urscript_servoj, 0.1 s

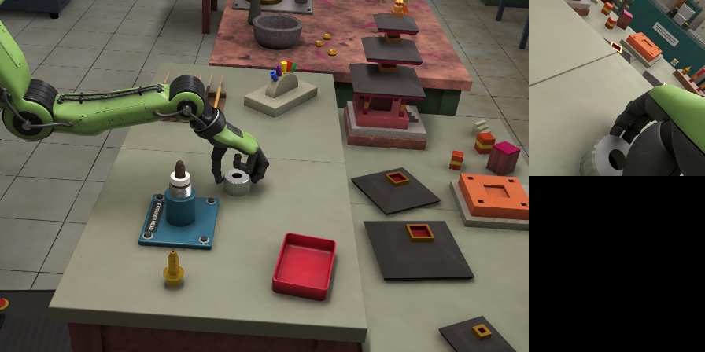R joints 17 -6 85 -65 -10, 580 -95 32, 0 0 -100, 99 17 0, 58, tips 15 10 124, 24 83 125, 6 84 125, -10 43 56. Torso joints 820. Base. Camera 518 -1207 749, 9 84 -54, 100 -7 6
servoj([0.2941, -0.1080, 1.4806, -1.1371, -0.1733])
rq_move(100)
set_thumb([0.015, 0.010, 0.124])
set_index([0.024, 0.083, 0.125])
set_middle([0.006, 0.084, 0.125])
set_ring([-0.010, 0.043, 0.056])
set_torso([0.820])
set_base([0.000, 0.000, 0.0000])

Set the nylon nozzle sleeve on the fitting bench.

servoj([0.2830, -0.1105, 1.5617, -1.1811, -0.1727])
rq_move(119)
set_thumb([0.015, 0.015, 0.124])
set_index([0.024, 0.079, 0.125])
set_middle([0.006, 0.080, 0.125])
set_ring([-0.010, 0.040, 0.066])
set_base([0.000, 0.000, 0.0002])
